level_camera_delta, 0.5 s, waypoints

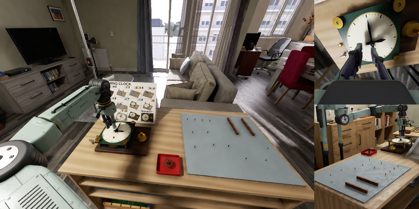R -264 476 496, 0 100 0, 94 0 -33, 23. Base. Camera 605, 0 56 83, 100 0 0

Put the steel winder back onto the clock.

R397500476500610501499 B500500500
